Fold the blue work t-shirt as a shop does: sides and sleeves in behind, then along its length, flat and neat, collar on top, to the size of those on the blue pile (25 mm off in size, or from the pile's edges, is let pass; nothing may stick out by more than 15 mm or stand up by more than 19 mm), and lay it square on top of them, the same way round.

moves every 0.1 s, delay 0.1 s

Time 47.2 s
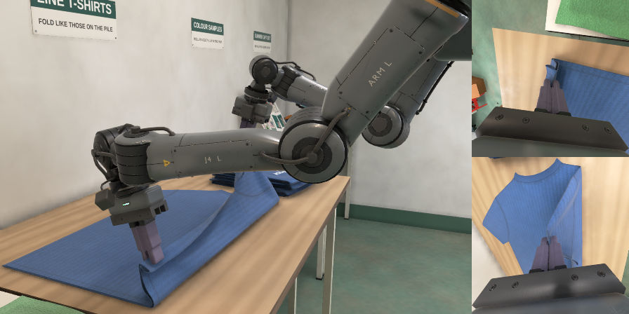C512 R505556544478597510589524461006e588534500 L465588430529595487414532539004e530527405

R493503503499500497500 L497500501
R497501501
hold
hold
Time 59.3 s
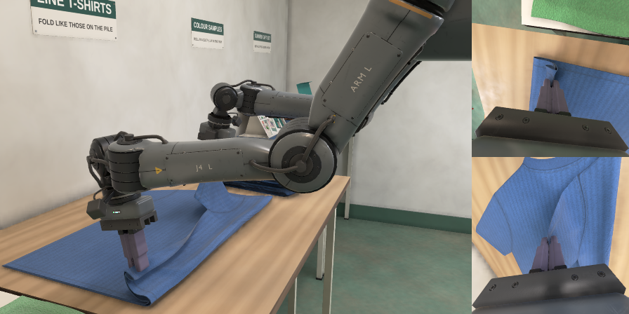C512 R483575554481598508589521460005e575530521 L458593433519598491411521541004e528533406

R514500494 L514499494 B516501500
R514500494 L514500493 B516500500
R514500494 L514500494 B516500500
R516500494 L516500494 B516500500
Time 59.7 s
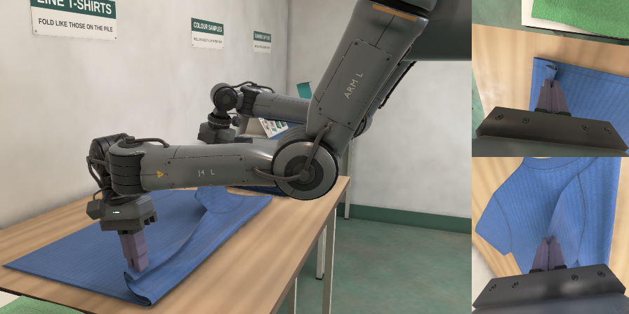C512 R483575554481598508589521460005e574533520 L457593433519598491411521541004e529536408

R515500493 L515500493 B516500500
R515500493 L515500493 B516501500
R515500494 L515500494 B516501500
R514501493 L514501493 B516500500
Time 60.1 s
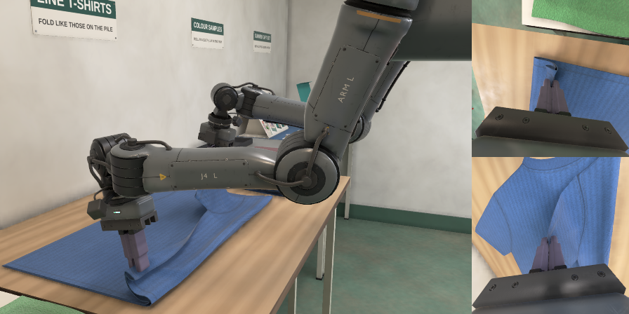C512 R483575554481598509589521460005e572537517 L458593433519598491411521541004e530539412

R514501494 L514501494 B515500500
R514500495 L514500495 B515500500
R513500494 L513500494 B514500500
R511500494 L511500494 B513501500
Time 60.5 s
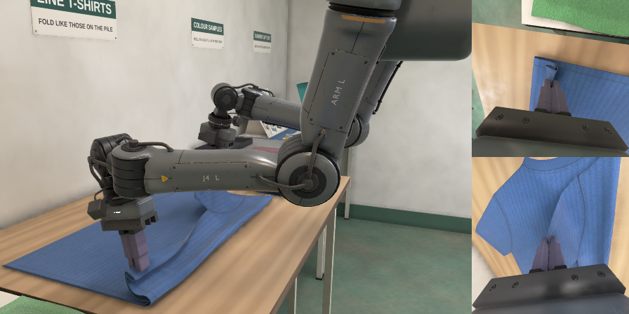C512 R483575554481598508589521460005e570539515 L458593433519598491411521541004e530540415

R511500495 L511500495 B512501500
R510500495 L511500495 B511500501
R509500496 L509500496 B510500501
R508500497 L508500497 B509500500
